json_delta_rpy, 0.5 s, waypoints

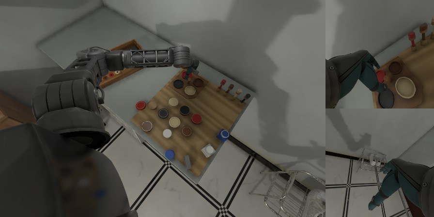R 368 -465 928, 0 0 -100, 100 0 0, 96, tips 15 -12 123, 21 106 124, 4 106 125, -13 107 122. L 490 509 859, 0 0 -100, -84 -55 0, 37, tips 15 -11 124, 15 -82 125, 6 -44 74, -10 -41 66. Base. Head 72 64. Camera 179 59 1501, 14 42 -90, 95 -31 0

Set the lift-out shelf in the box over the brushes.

{"right": {"position": {"x": -0.3, "y": 0.0, "z": 0.0}}, "left": {"position": {"x": 1.6, "y": -1.6, "z": -9.0}, "rotation": {"roll": 0.0, "pitch": 0.0, "yaw": -1.0}, "thumb": {"thumb_x": 0.0, "thumb_y": -0.1, "thumb_z": 0.0}, "index": {"index_x": 0.0, "index_y": -0.2, "index_z": 0.0}, "middle": {"middle_x": 0.0, "middle_y": 0.1, "middle_z": -0.5}, "ring": {"ring_x": 0.0, "ring_y": 0.0, "ring_z": 0.1}}, "base": {"forward": -0.1, "left": 0.0, "turn_left": 0.0}, "head": {"pan": -0.1, "tilt": 0.0}}
